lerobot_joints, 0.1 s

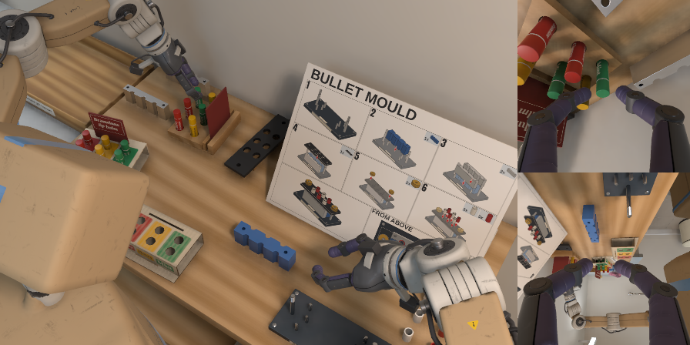R joints 124 51 -119 110 -32 40 -13, 380 -141 175, -6 74 -67, -100 -7 0, 24, tips 0 -21 146, 0 20 147. L joints 108 43 -110 60 -63 20 -9, 570 400 78, 36 -21 -91, 51 86 0, 28, tips 0 22 146, 0 -22 146. Torso joints 468. Base. Camera -34 -427 1009, 44 46 -77, 70 -71 -3
{"right_j1.pos": 124.4, "right_j2.pos": 50.7, "right_j3.pos": -118.5, "right_j4.pos": 109.7, "right_j5.pos": -31.9, "right_j6.pos": 40.4, "right_j7.pos": -13.3, "right_grip.pos": 19, "right_thumb_x.pos": 0.0, "right_thumb_y.pos": -20.9, "right_thumb_z.pos": 146.0, "right_index_x.pos": 0.0, "right_index_y.pos": 19.9, "right_index_z.pos": 146.7, "left_j1.pos": 107.9, "left_j2.pos": 43.5, "left_j3.pos": -110.3, "left_j4.pos": 59.7, "left_j5.pos": -63.1, "left_j6.pos": 19.7, "left_j7.pos": -8.7, "left_grip.pos": 22, "left_thumb_x.pos": 0.0, "left_thumb_y.pos": 22.1, "left_thumb_z.pos": 146.5, "left_index_x.pos": 0.0, "left_index_y.pos": -22.1, "left_index_z.pos": 146.5, "t1.pos": 467.9, "forward.pos": 0.0, "left.pos": 0.0, "turn_left.pos": 0.0}

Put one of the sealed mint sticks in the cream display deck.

{"right_j1.pos": 124.4, "right_j2.pos": 50.7, "right_j3.pos": -118.5, "right_j4.pos": 109.7, "right_j5.pos": -31.9, "right_j6.pos": 40.5, "right_j7.pos": -13.3, "right_grip.pos": 19, "right_thumb_x.pos": 0.0, "right_thumb_y.pos": -20.7, "right_thumb_z.pos": 146.5, "right_index_x.pos": 0.0, "right_index_y.pos": 20.2, "right_index_z.pos": 146.8, "left_j1.pos": 106.6, "left_j2.pos": 44.0, "left_j3.pos": -110.0, "left_j4.pos": 60.5, "left_j5.pos": -62.0, "left_j6.pos": 18.9, "left_j7.pos": -8.5, "left_grip.pos": 22, "left_thumb_x.pos": 0.0, "left_thumb_y.pos": 22.1, "left_thumb_z.pos": 146.4, "left_index_x.pos": 0.0, "left_index_y.pos": -21.9, "left_index_z.pos": 146.7, "t1.pos": 467.9, "forward.pos": 0.0, "left.pos": 0.0, "turn_left.pos": 0.0}
